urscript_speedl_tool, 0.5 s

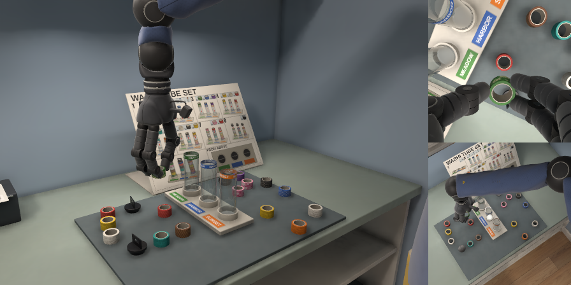R -129 312 822, -1 100 0, -47 0 -88, 23, tips 0 -23 176, 15 22 177, -15 23 178. Base. Camera 442, 0 29 96, 100 -1 0

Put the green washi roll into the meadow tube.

speedl(in_tool([0.038, -0.171, -0.075, 0.00, 0.00, 0.04]), a=5)
rq_move(242)
set_thumb([0.000, 0.000, 0.000])
set_index([0.000, 0.000, 0.000])
set_middle([0.000, 0.000, 0.000])
set_base([0.000, 0.000, 0.000])
